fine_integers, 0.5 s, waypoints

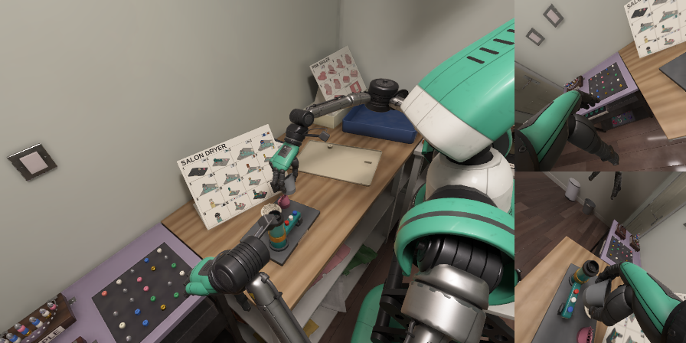R 508 1 219, 0 -1 -100, 27 96 -1, 43, tips 14 17 124, 24 75 125, 6 75 125, -10 42 56, -22 42 51. L 445 429 278, 0 0 -100, -100 0 0, 96, tips 15 12 123, 21 -106 124, 4 -106 125, -13 -107 122, -28 -104 102. Base. Camera 164 602 799, 49 -64 -59, -84 -52 -15
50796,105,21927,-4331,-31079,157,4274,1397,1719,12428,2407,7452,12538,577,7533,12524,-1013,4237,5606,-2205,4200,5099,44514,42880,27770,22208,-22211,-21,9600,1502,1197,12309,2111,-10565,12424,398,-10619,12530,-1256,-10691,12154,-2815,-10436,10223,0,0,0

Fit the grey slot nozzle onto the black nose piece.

50942,9863,21549,-1846,-31352,15,2826,1710,5312,11333,2171,5508,12048,559,5651,11928,-969,4121,5689,-2168,4200,5086,44549,42896,27767,22214,-22229,-61,9600,1502,1198,12309,2111,-10565,12424,398,-10619,12530,-1256,-10691,12154,-2815,-10436,10222,7,-21,-1
